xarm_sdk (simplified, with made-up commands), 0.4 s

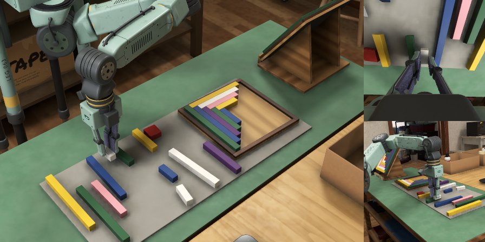R 582 -100 860, 0 0 -100, 3 -100 0, 17. Base. Camera 1419 -580 1769, -57 50 -66, 66 75 0
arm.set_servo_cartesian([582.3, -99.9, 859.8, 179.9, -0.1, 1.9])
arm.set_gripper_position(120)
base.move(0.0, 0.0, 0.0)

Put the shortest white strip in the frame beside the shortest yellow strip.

arm.set_servo_cartesian([594.2, -47.2, 878.5, 177.8, 0.0, -11.3])
arm.set_gripper_position(81)
base.move(-0.2, -0.1, 0.0)
